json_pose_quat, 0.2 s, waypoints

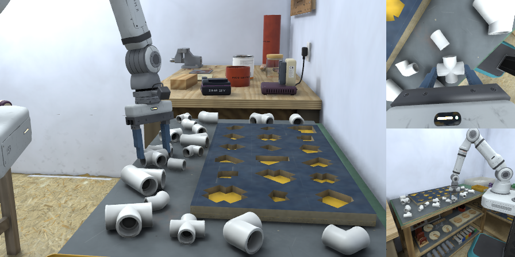R 466 120 46, 7 -13 -99, -88 -47 0, 66. Base. Camera 404 -880 349, 16 96 -24, 99 -16 -1
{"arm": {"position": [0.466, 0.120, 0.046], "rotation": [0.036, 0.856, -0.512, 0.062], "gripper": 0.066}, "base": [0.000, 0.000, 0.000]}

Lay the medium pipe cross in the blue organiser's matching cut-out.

{"arm": {"position": [0.466, 0.121, 0.046], "gripper": 0.056}}
